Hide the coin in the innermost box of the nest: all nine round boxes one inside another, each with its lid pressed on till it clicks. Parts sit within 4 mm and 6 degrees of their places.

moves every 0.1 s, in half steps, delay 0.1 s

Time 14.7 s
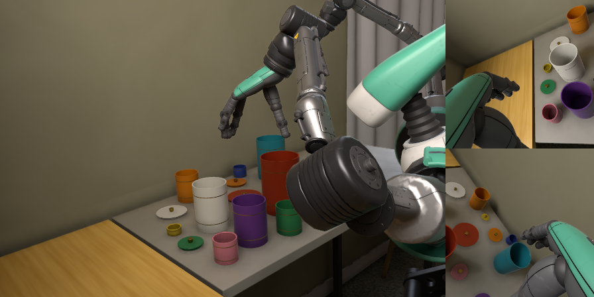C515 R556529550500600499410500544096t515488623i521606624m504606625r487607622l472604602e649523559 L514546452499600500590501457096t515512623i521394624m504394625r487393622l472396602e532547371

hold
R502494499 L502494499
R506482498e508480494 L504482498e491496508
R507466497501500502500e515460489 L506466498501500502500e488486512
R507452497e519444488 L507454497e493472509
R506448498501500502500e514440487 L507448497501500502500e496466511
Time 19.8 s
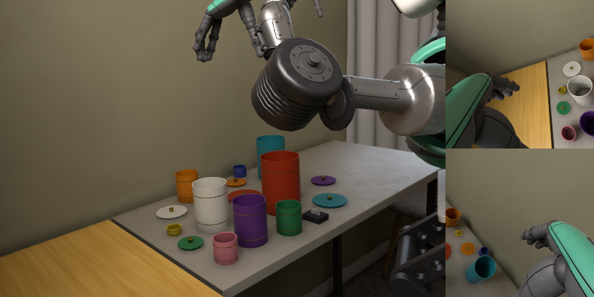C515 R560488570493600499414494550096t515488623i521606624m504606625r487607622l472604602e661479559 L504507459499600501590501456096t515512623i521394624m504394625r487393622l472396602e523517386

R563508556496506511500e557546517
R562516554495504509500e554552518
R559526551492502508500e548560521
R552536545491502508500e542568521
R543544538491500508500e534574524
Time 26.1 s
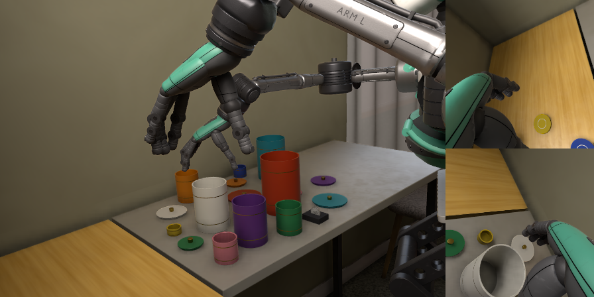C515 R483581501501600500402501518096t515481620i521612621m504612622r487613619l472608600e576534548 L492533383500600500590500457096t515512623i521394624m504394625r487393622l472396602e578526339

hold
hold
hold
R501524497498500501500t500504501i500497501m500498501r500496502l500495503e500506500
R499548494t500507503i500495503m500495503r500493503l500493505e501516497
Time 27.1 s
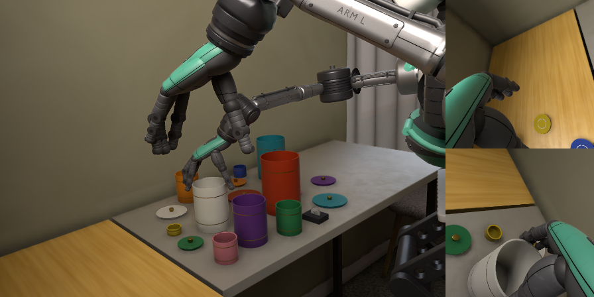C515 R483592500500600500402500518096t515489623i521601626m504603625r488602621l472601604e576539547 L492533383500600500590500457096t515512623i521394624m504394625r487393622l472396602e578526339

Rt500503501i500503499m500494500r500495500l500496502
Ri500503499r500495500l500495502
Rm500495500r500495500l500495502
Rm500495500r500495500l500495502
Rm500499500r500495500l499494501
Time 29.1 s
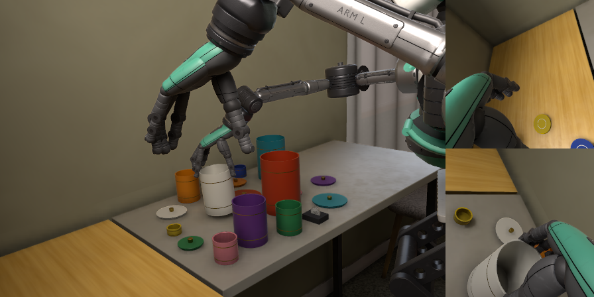C515 R486591520500600500402500518086t516497625i521599626m504596626r488594621l473591608e585538559 L492533383500600500590500457096t515512623i521394624m504394625r487393622l472396602e578526339

R500514500
R500508500
hold
Rt498515502i500495501m501492500
hold
Rt499511502i500496501m501494500l500503499 L497500499
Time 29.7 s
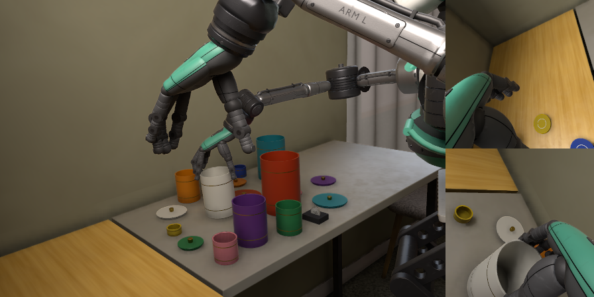C515 R486592520499600500402499518087t515496625i521599626m504596626r488594621l473591608e585539559 L493533383500600500590500457096t515512623i521394624m504394625r487393622l472396602e578526339

Rt501504501i500499500m500498500l500501500
Rt501500500i500501500m500501500r500501500
Rt501500500m500502500r500502500
Rt501500500i500502499m500503500r500503500l500501499
Rt501500500i500503499m500503500r500503500l500502499
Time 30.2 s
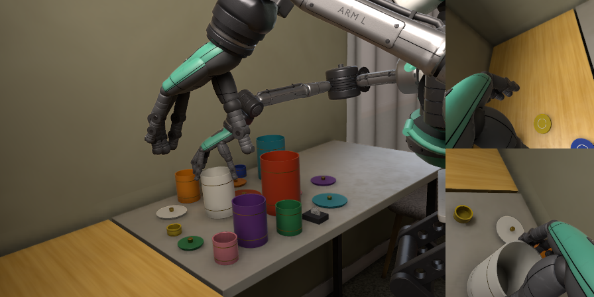C515 R486592520499600500402500518092t516492624i521599626m504597626r487595622l473592608e585539559 L492533382500600500590500457096t515512623i521394624m504394625r487393622l472396602e578526339

Rt500497499i500508496m500507500r500507500l500506498
Rt499490495i500517492m500514496r500517496l499514493
Rt499483491i500522486m500518492r500518493l499521486
Rt501484490i500517489m500515491
Rt499492494i500510492r500509494l500510493
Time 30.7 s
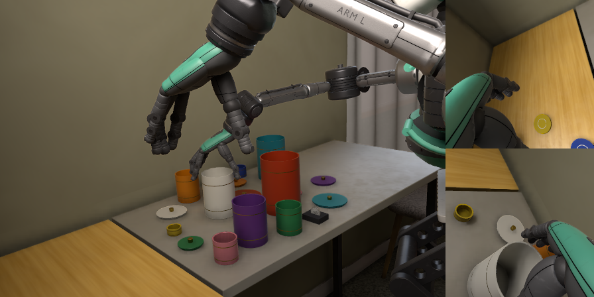C515 R486593520500600500402500518096t515477618i521617618m504615620r487614617l472610599e585539559 L492533382500600500590500457096t515512623i521394624m504394625r487393622l472396602e578526339

Rt499498498i500501499r500506497
Rl499504497
hold
Rt501499500i500499501
R500494500l500501499
R500486500
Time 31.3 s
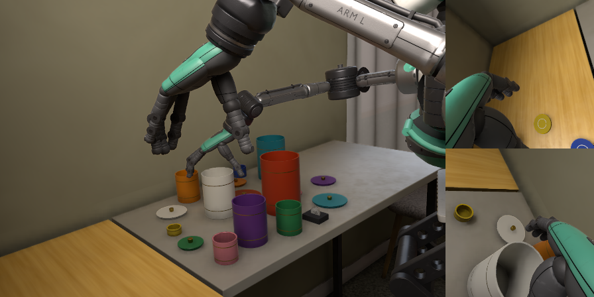C515 R486593520500600500402500518096t515473614i521621615m504621616r487622613l472617593e585539559 L492533382500600500590500457096t515512623i521394624m504394625r487393622l472396602e578526339

R500476500
R503468501
R502464499
R504464500500498500500
R522456501502490499500e514476518
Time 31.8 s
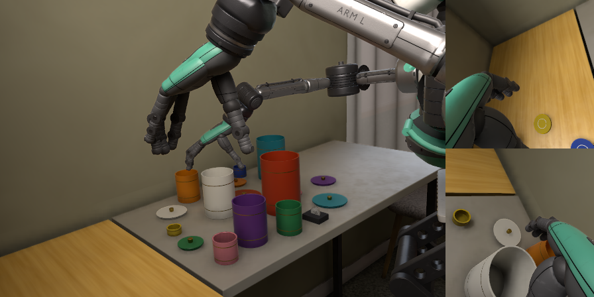C515 R486585520500600500402500518096t515473614i521620615m504621616r487622613l472617592e585536560 L492533382500600500590500457096t515512623i521394624m504394625r487393622l472396602e578526339

R542448502500484500500e529472533
R566448502500480500500
R583454501500476500500 L503498501
R591462500499476498500
R595472499499480498500
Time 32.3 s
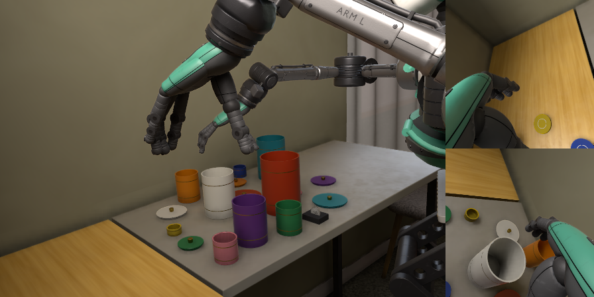C515 R502573520499600500400499501096t515473614i521620615m504621616r487622613l472617592e598531571 L492533383500600500590500457096t515512623i521394624m504394625r487393622l472396602e578526339

R599480497499482498500e569490540
R596488496501482497500
R588504497501484497500
R574518499499488498500
R550526500
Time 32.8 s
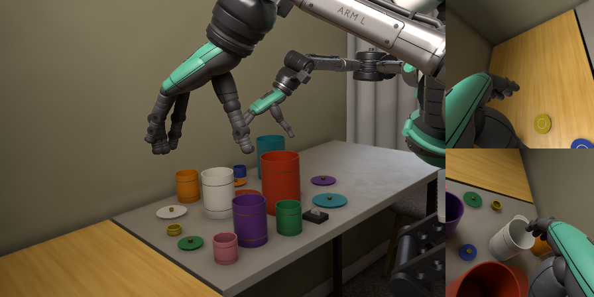C515 R526570520499600501401499486096t515473614i521620615m504621616r487622613l472617592e616531580 L492533382500600500590500457096t515512623i521394624m504394625r487393622l472396602e578526339

R529526501499496498500
R513518499
hold
hold
hold
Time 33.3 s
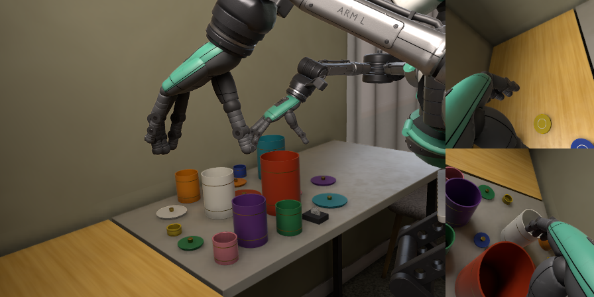C515 R531574520500600500401500483096t515473614i521620615m504621616r487622613l472617592e620533581 L492533382500600500590500457096t515512623i521394624m504394625r487393622l472396602e578526339

R501516502t500503502i500497502m500498502r500496502l500497503
R501534502t500505503i500495503m500496503r500494504l500495505
R500542500t500505503i500495504m500495504l500495504
R500536500i500496503m500495503r500496503l500495504
R502526499i500495503m500495503r500495503l500495503
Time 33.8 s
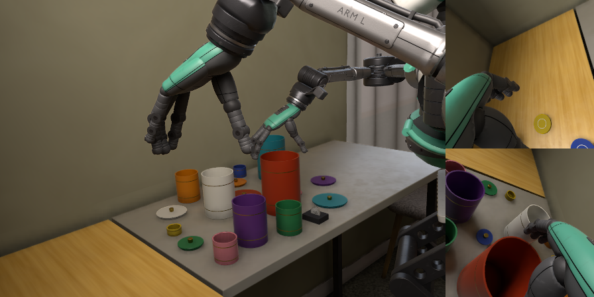C515 R532582520500600500401500483096t515478618i521615619m504616620r487616617l472611598e620536581 L492533383500600500590500457096t515512623i521394624m504394625r487393622l472396602e578526339

R500514500500502500500t500502501i500493504m500495503r500495503l500496503
R500506500t500503501m500495503r500495503l500496503
Rt500503502i500494503m500495503r500495503l500496503
Rt500503502i500498501m500495503r500495502l500495503
Rt500504502m500495501r500494501l500496502
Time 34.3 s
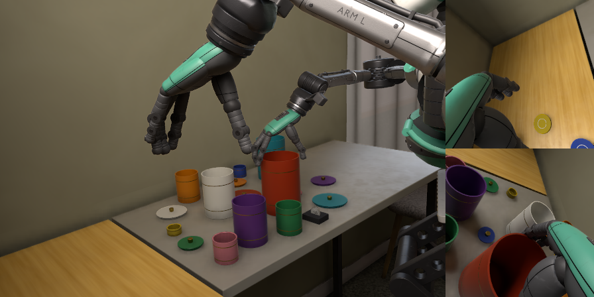C515 R531584520500600500401500484096t515482620i521609623m504608625r488607621l472603603e620537581 L492533382500600500590500457096t515512623i521394624m504394625r487393622l472396602e578526339

Rt500505503m500495501r500495500
Rt500503502m500495500r500495500l500501500
R500496500t500503501i500497501m500499500l500499501
R500492500t501511502i500493502m500497500r500499500
R500484500t500517504i500490503m500495501e501486502
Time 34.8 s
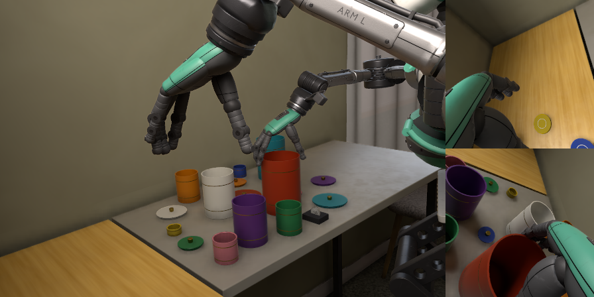C515 R532583520500600500401501484096t515485622i521607623m504605625r487601621l472601604e620536581 L492533383500600500590500457096t515512623i521394624m504394625r487393622l472396602e578526339

R503474501t500517503m500493501r500496501
R504464505500504500500t499514503i499492503m500492501
R508456514500508500500
R513450531500514500500i499491503
R520452548500516500500t498514503
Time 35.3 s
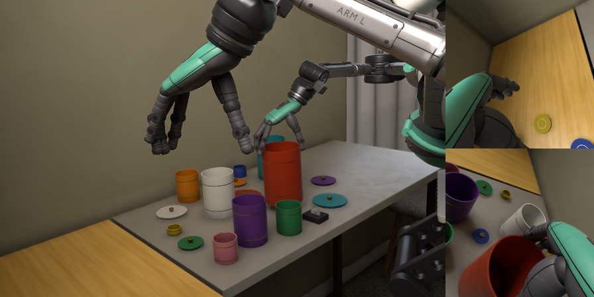C515 R533574523500600500401500490096t516487622i521607624m503604625r487600622l472600605e623532582 L492533382500600500590500457096t515512623i521394624m504394625r487393622l472396602e578526339

R529458562500518500500
R537466571500522500500
R544474583500526500500
R550484592500532500500
R553494595502534499500
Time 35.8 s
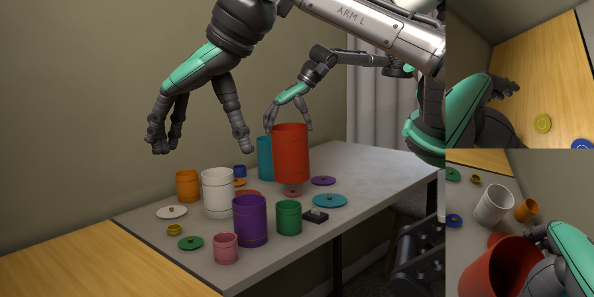C515 R543566544500600500401500512096t515487622i521606624m503604625r487600622l472600605e642530584 L492533383500600500590500457096t515512623i521394624m504394625r487393622l472396602e578526339

R556498596502536499500
R558502595500538500500
R558506595500538500500
R555510594499536498500
R552510595499536498500
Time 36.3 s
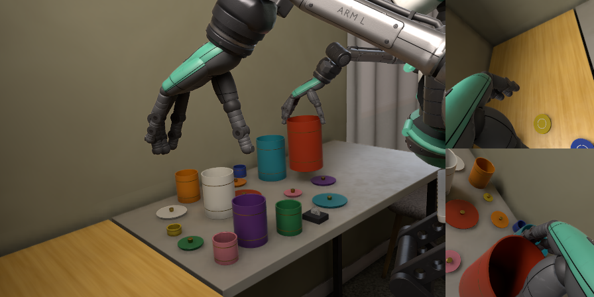C515 R559568569500600499411500545096t515487622i521607624m503604625r487600622l472600605e664529579 L492533383500600500590500457096t515512623i521394624m504394625r487393622l472396602e578526339

R545512596502536499500t497515503m501493501r502497500
R538514595502534499500
R525518585500528500500
R511520576500522500500
R494524563502516499500
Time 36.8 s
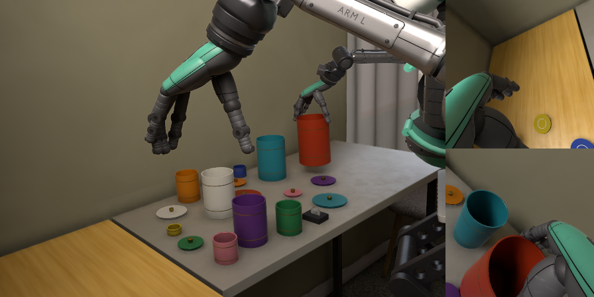C515 R567573593500600499427500568096t514486622i521607624m504605626r488601622l472600605e671529576 L492533383500600500590500457096t515512623i521394624m504394625r487393622l472396602e578526339

R483526553502512499500
R479530544502512499500
R481530536502512499500t499514503r501496501
R488526523501510502500
R494520511501508502500
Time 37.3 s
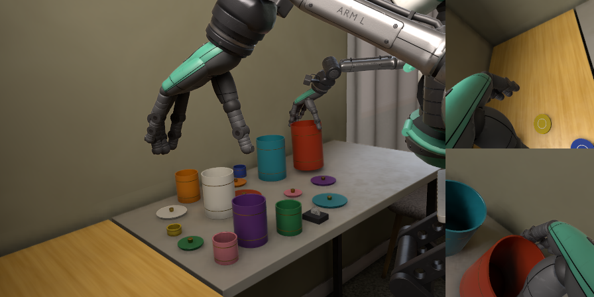C515 R563581604500600500434500576096t514486622i521607624m504605626r488601622l472600605e665530579 L492533383500600500590500457096t515512623i521394624m504394625r487393622l472396602e578526339

R500514504
R500512500
hold
Rt500515503i498492502
hold
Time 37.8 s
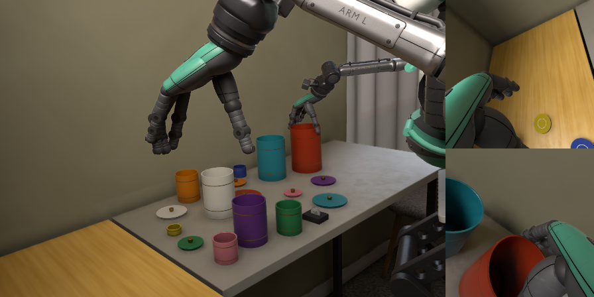C515 R563583605499600501436499577096t514486622i521607624m504604626r488601622l472600605e665531579 L493533382500600500590500457096t515512623i521394624m504394625r487393622l472396602e578526339

hold
R499510498t500511502i499494502m501495500r500497500
Rt500504501i500498501m500498500r500499500
Rt500499500i500501500m500501500r500501500
Rt500498500i500501500m500501500r501501500l500501499
Rt500499500i500502499m500502500r500502500l500502499
R500502500i500503499m500503499r500503500l500503498
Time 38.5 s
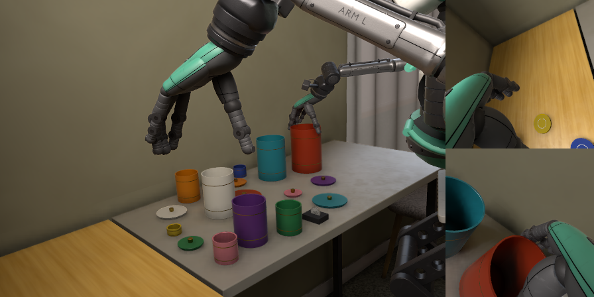C515 R563584605500600500436500577096t514481620i521609623m504606625r488602622l472599605e665531579 L492533382500600500590500457096t515512623i521394624m504394625r487393622l472396602e578526339

Rt501499500i500506497m500506497r500508498l499507496
Rt501492495i500510493m500511493r500512495l500512492
Rt501488491i500513491m500511492r500515492l499516488
Rt502492494i500508494m500509494r500511493l500511491
Rt500499498i500501499l500505496
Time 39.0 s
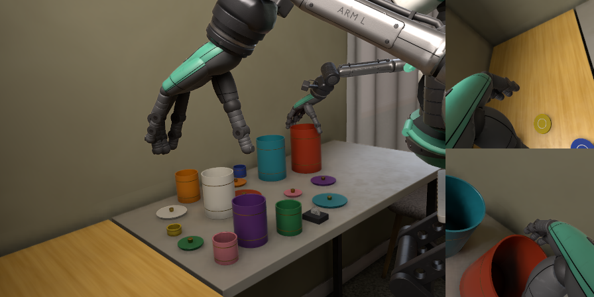C515 R563584605500600500436500577096t515472614i521621615m503618618r488618615l472614595e665531579 L492533383500600500590500457096t515512623i521394624m504394625r487393622l472396602e578526339

Ri500498501l500503497
Rm501500500
R500500500
hold
R500494500
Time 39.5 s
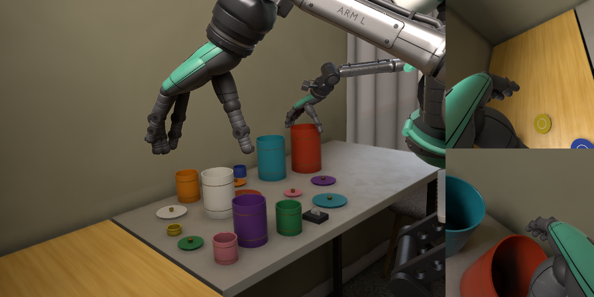C515 R563584605500600500436500577096t515473614i521621615m504621616r488621612l472618591e665531579 L492533383500600500590500457096t515512623i521394624m504394625r487393622l472396602e578526339

R500486500
R500474500
R500466500
R502462499
R500462500
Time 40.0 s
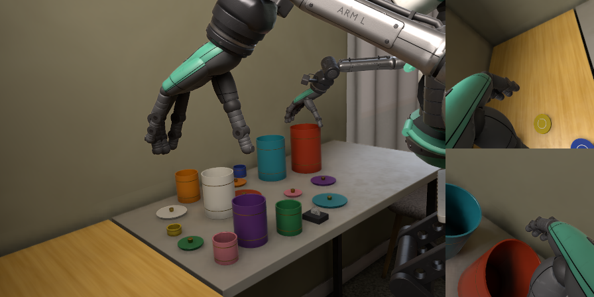C515 R563577605500600500436500577096t515473614i521621615m504621616r488621612l472618591e665530579 L492533383500600500590500457096t515512623i521394624m504394625r487393622l472396602e578526339

R500476500
R500490500
hold
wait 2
Rt500501501i501498502m500499501r500498501
Rt500505504i502493505m500496503r499481504l500492507
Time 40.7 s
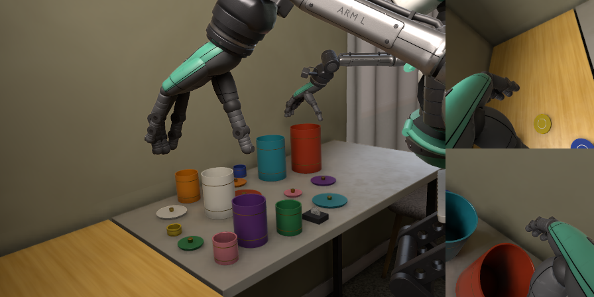C515 R563574605500600500436500577096t515473614i521620615m504621616r488621613l472618591e665530579 L492533383500600500590500457096t515512623i521394624m504394625r487393622l472396602e578526339

Rt501510507i502489507m501491506r500438494l503461515
Rt501512507i502489507m502488508r502427468l506430497
Rt500510505i501492505m502490506r503448452l507435463
Rm501494503r502481466l505466456
Rr501497487l502493475
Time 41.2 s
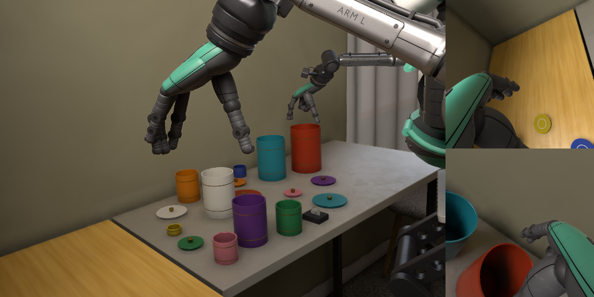C515 R563574605500600500436500577096t515487623i524606624m506607625r490540573l479539569e665530579 L492533383500600500590500457096t515512623i521394624m504394625r487393622l472396602e578526339

hold
R499498498500502500500t500507501i500497501m500497500r500500495l500501496
R494490496500506500500t500513501i500492501m500491500
R485480489500510500500t500515501i500489500m500488500
R464474476500516500500t499513500m500488500
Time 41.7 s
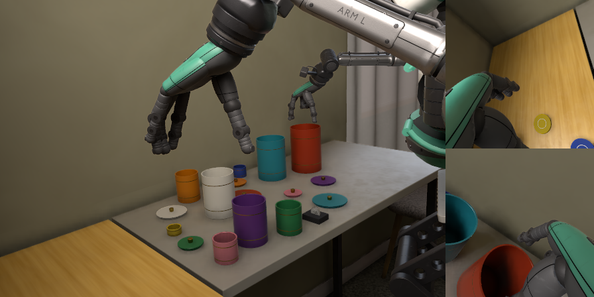C515 R561572604500600500439500579081t516501624i523595627m506598625r490540566l479539560e662530580 L492533383500600500590500457096t515512623i521394624m504394625r487393622l472396602e578526339

R445472463500522500500t499513500i500496498m500488500
R431476456500524500500t500514500i500493499m500488500
R423484452499526498500t500515500i500488500m500488500
R417492453500526500500t500511500i500488500m500488500e387504505
R414500456500524500500t500503500i500488500m500488500
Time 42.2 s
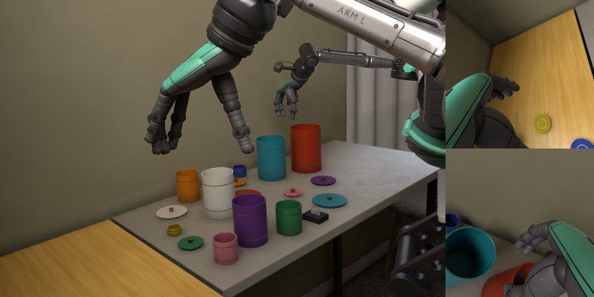C515 R543567592500600500458500591043t515521624i523581625m506578625r490540566l479539560e638532584 L492533383500600500590500457096t515512623i521394624m504394625r487393622l472396602e578526339

R413510463500522500500t500501500i500489500m500495500
R413520470500520500500t500502500i500495500m500495500
R414528476500518500500t500499500m500499500
R415534480500518500500t500504499i500498500m500496499
R417542483501518502500t500502500m500499500
